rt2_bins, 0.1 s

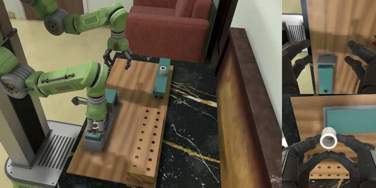R 438 -233 860, 0 -1 -100, 0 100 -1, 23, tips 18 -19 145, 18 19 146, -18 4 141, -18 -5 141. L 411 152 873, 0 0 -100, 100 0 0, 72, tips 18 44 147, 18 -44 146, -18 -44 146, -18 43 146. Base. Camera 668 -792 1597, -11 72 -69, 98 18 4

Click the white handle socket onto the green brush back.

0 125 147 128 128 128 128 239 128 128 128 128 128 128 128 128 128 128 128 128 128 128 128 128 128 128 111 128 128 128 128 128 128 128 128 128 128 128 128 128 128 128
